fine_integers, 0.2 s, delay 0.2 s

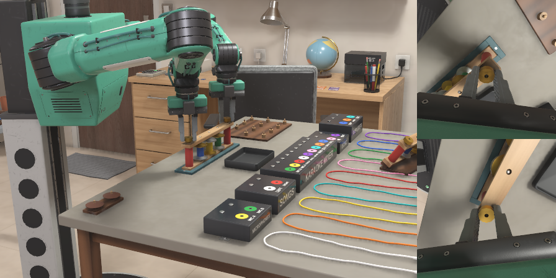R 351 -30 105, 0 0 -100, 96 29 0, 24. L 437 214 104, 0 0 -100, 95 32 -1, 24. Base. Camera 653 -1669 569, -14 95 -27, 99 14 -2
35065,-3040,10455,-18662,-25256,-12,2417,43745,21409,10418,-18273,-25542,103,2417,0,0,0

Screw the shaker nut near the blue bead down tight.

35065,-3207,10378,-27440,-15284,-55,1214,43722,21404,10439,-27135,-15794,98,1219,5,-7,-5
